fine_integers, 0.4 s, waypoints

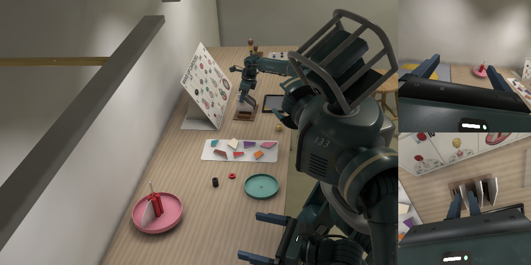R 63 -765 92, 24 -16 -96, -55 -84 1, 18. L 410 262 394, 75 -66 -7, -66 -75 0, 110. Base. Camera 619 872 1171, -16 -79 -59, -95 28 -12
6335,-76544,9170,28995,-8612,4217,1806,41020,26219,39357,18681,-7130,17434,11000,0,0,0

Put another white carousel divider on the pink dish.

6697,-76767,7961,28981,-8608,4225,1806,41049,26216,39401,18680,-7131,17440,11000,2,0,0
